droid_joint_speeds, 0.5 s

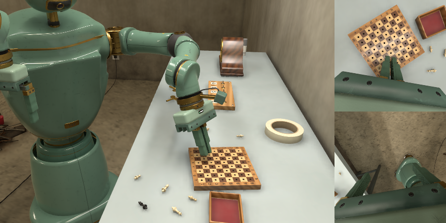R joints 139 51 -93 112 -110 125 -111, 486 -227 967, 0 0 -100, -77 -64 0, 110. L joints 116 22 -95 66 104 -91 82, 750 163 845, 39 7 -92, 16 -99 -1, 5. Torso joints 133. Camera 1190 -291 1283, -71 53 -46, 60 80 -1

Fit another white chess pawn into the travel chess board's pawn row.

[0.00, 0.00, 0.00, 0.00, 0.00, 0.00, 0.00, 0.00, -0.02, -0.01, 0.00, -0.02, -0.03, 0.02, -0.01, 1.00, 0.000]
